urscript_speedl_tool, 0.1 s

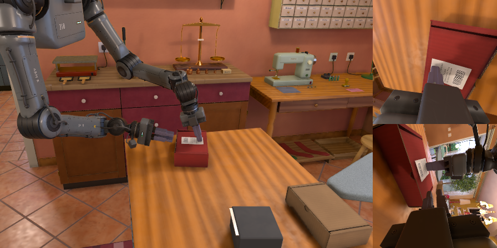R -51 518 1013, 98 18 -3, 18 -98 0, 13. L 67 547 1066, 31 95 -1, -95 31 3, 0. Base. Camera 624, 1 42 91, 100 -2 0

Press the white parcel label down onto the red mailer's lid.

speedl(in_tool([-0.228, 0.070, -0.017, 0.00, 0.00, 0.00]), a=5) # right
rq_move(219) # right
speedl(in_tool([0.004, 0.097, -0.041, 0.00, 0.00, 0.00]), a=5) # left
rq_move(255) # left
set_base([0.000, 0.000, 0.00])
